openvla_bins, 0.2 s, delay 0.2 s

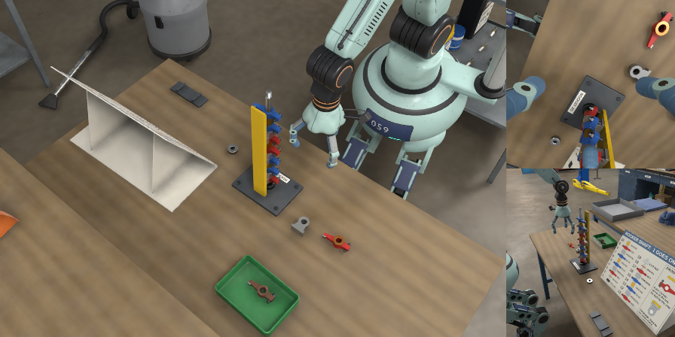R 162 -56 1233, 3 59 81, -64 63 -44, 98, tips 0 -57 147, 49 29 146, -50 28 147. Base. Camera 1171, -2 -59 -80

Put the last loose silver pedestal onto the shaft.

121 164 138 128 128 128 175 128 128 128 128 128 128 128 128 128 128 128 128
